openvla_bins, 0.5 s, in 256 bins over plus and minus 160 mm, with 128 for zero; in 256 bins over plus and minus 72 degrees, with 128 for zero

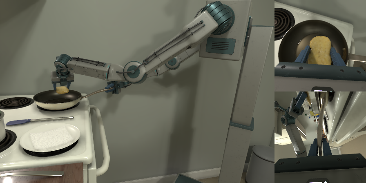R -185 -13 1241, -44 31 -84, 7 95 31, 12. L -429 -24 1131, -34 55 76, 88 -10 46, 59. Camera 1363, 5 -95 -29

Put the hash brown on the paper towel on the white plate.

128 128 128 128 128 128 20 128 128 128 128 128 128 134
